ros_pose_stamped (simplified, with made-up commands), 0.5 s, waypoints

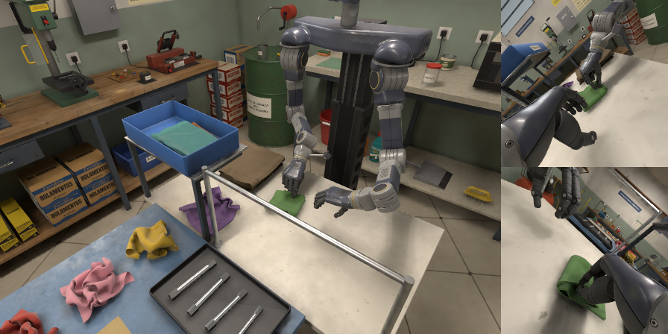R 389 56 33, 31 10 -94, 90 29 33, 0, tips 16 38 125, 17 55 126, 6 44 66, -10 42 58, -22 41 54. L 421 238 94, 1 -31 -95, -3 95 -31, 50, tips 15 -14 124, 21 -79 125, 4 -79 125, -13 -80 122, -28 -82 109. Base. Camera 1137 610 845, -55 -59 -58, -71 70 -5
right_pose: {position: {x: 0.3888, y: 0.0560, z: 0.0328}, orientation: {x: 0.581, y: 0.796, z: 0.134, w: 0.098}}
right_gripper: {position: 0.0000}
right_thumb: {thumb_x: 0.0160, thumb_y: 0.0384, thumb_z: 0.1250}
right_index: {index_x: 0.0173, index_y: 0.0547, index_z: 0.1262}
right_middle: {middle_x: 0.0063, middle_y: 0.0438, middle_z: 0.0664}
right_ring: {ring_x: -0.0097, ring_y: 0.0422, ring_z: 0.0583}
right_little: {little_x: -0.0216, little_y: 0.0408, little_z: 0.0536}
left_pose: {position: {x: 0.4209, y: 0.2379, z: 0.0944}, orientation: {x: -0.014, y: 0.988, z: -0.156, w: 0.003}}
left_gripper: {position: 0.0497}
left_thumb: {thumb_x: 0.0150, thumb_y: -0.0144, thumb_z: 0.1245}
left_index: {index_x: 0.0215, index_y: -0.0788, index_z: 0.1252}
left_middle: {middle_x: 0.0040, middle_y: -0.0793, middle_z: 0.1249}
left_ring: {ring_x: -0.0129, ring_y: -0.0800, ring_z: 0.1217}
left_little: {little_x: -0.0279, little_y: -0.0819, little_z: 0.1094}
base: {forward: 0.0000, left: 0.0000, turn_left: 0.000}

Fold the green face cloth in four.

right_pose: {position: {x: 0.3888, y: 0.0561, z: 0.0327}, orientation: {x: 0.581, y: 0.796, z: 0.134, w: 0.098}}
right_gripper: {position: 0.0132}
right_thumb: {thumb_x: 0.0148, thumb_y: 0.0270, thumb_z: 0.1243}
right_index: {index_x: 0.0153, index_y: 0.0656, index_z: 0.1252}
right_middle: {middle_x: 0.0063, middle_y: 0.0433, middle_z: 0.0741}
right_ring: {ring_x: -0.0096, ring_y: 0.0408, ring_z: 0.0662}
right_little: {little_x: -0.0216, little_y: 0.0399, little_z: 0.0589}
left_pose: {position: {x: 0.4208, y: 0.2378, z: 0.0945}, orientation: {x: -0.014, y: 0.988, z: -0.156, w: 0.003}}
left_thumb: {thumb_x: 0.0151, thumb_y: -0.0148, thumb_z: 0.1244}
left_index: {index_x: 0.0214, index_y: -0.0789, index_z: 0.1252}
left_middle: {middle_x: 0.0041, middle_y: -0.0794, middle_z: 0.1249}
left_ring: {ring_x: -0.0129, ring_y: -0.0801, ring_z: 0.1217}
left_little: {little_x: -0.0277, little_y: -0.0820, little_z: 0.1091}
